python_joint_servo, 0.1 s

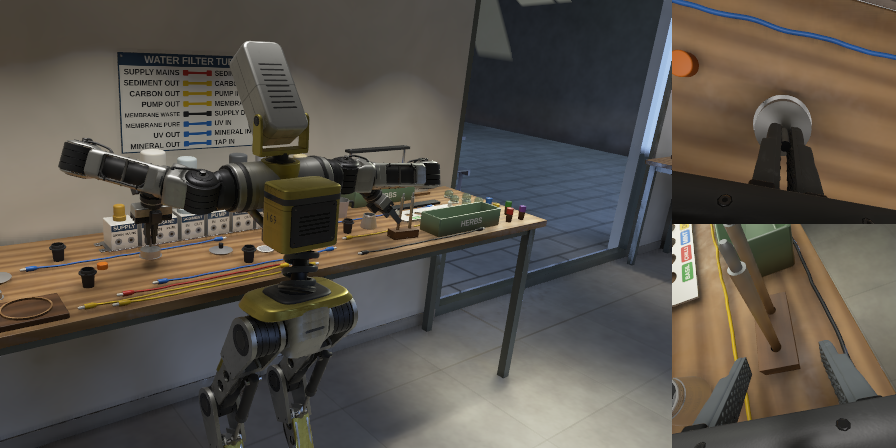R joints 97 103 -115 110 -140 91 -66, 258 -637 88, -11 -69 -71, -99 15 0, 66. L joints 109 51 -122 118 -97 65 -115, 421 211 84, 18 0 -98, -2 -100 -1, 7. Torso joints 379. Base. Camera -1235 820 727, 74 -59 -31, -61 -79 7
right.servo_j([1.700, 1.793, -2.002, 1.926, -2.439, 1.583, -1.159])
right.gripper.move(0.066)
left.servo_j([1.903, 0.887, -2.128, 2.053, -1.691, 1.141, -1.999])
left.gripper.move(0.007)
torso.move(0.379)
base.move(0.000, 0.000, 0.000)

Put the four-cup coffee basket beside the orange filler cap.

right.servo_j([1.700, 1.793, -2.002, 1.927, -2.439, 1.584, -1.159])
left.servo_j([1.936, 0.967, -2.125, 2.047, -1.659, 1.171, -2.095])
left.gripper.move(0.006)
